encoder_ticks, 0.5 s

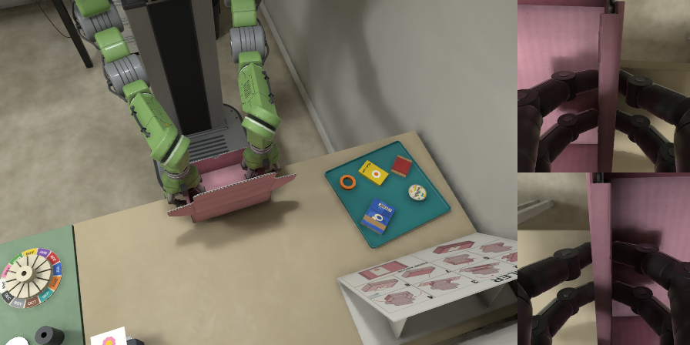R joints -13 -3 55 55 129 136 50, 520 -100 811, 0 0 -100, -3 100 0, 6, tips 19 -11 143, 18 11 143, -18 11 143, -18 -10 144. L joints -10 -8 62 51 131 133 53, 514 119 809, 0 0 -100, -3 100 0, 3, tips 19 10 143, 18 -9 143, -18 -9 143, -18 10 144. Torso joints 665. Base. Camera 1039 -62 1826, -46 15 -88, 30 95 1
1906,2019,2673,2670,3513,3600,2613,6,19,-11,143,18,11,143,-18,11,143,-18,-10,144,1930,1960,2750,2632,3536,3562,2650,3,19,10,143,18,-9,143,-18,-9,143,-18,10,144,665,0,0,2048

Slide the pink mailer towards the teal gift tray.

1907,2021,2664,2672,3520,3591,2616,0,19,5,135,18,-12,131,-18,-11,132,-18,16,128,1930,1962,2746,2631,3539,3560,2650,0,19,-9,133,18,15,131,-18,16,130,-18,-18,128,665,0,0,2048
